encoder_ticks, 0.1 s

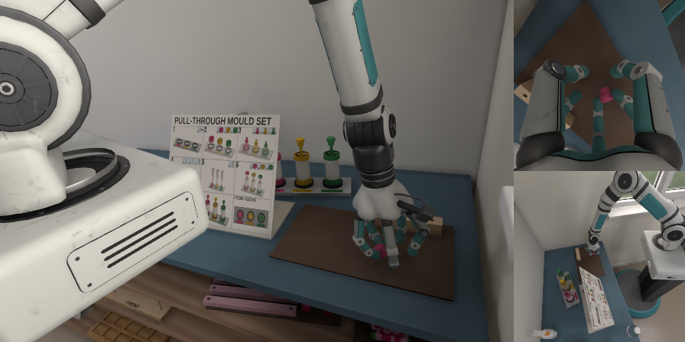R joints 16 50 112 -31 15 -91, 516 -163 49, 6 -15 -99, -25 95 -16, 47, tips 0 -40 147, 38 -12 147, 18 22 147, -17 20 147, -37 -13 147. Torso joints 684. Base. Camera -2 -375 495, 61 67 -42, 68 -72 -13
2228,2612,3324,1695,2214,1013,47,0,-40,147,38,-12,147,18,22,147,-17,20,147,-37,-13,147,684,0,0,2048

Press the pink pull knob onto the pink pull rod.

2260,2625,3294,1944,2244,741,31,0,-40,147,38,-12,147,8,21,145,-7,19,144,-37,-13,147,684,0,0,2048
